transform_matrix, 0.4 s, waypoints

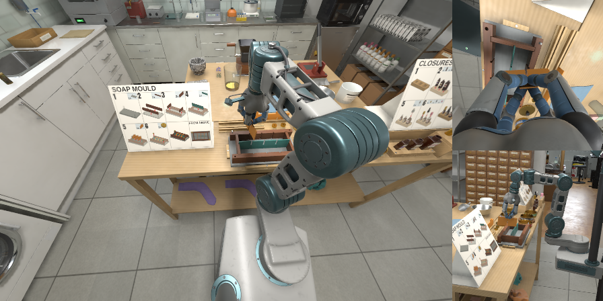R 499 142 179, 19 0 -98, 93 -32 18, 6, tips 0 -11 157, 12 0 156, 0 13 156, -13 0 157. Base. Camera 13 174 605, 59 9 -80, 15 -99 0
matrix: 0.316 0.930 0.186 0.499 0.947 -0.322 0.002 0.142 0.062 0.175 -0.983 0.179; gripper: 0.006; thumb: 0.000 -0.011 0.157; index: 0.012 0.000 0.156; middle: 0.000 0.013 0.156; ring: -0.013 0.000 0.157
base: 0.000 0.000 0.000

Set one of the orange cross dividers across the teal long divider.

matrix: 0.550 0.823 0.143 0.470 0.835 -0.547 -0.061 0.123 0.028 0.153 -0.988 0.163; gripper: 0.000; thumb: 0.000 0.000 0.151; index: -0.004 0.000 0.147; middle: 0.000 -0.003 0.147; ring: 0.005 0.000 0.146
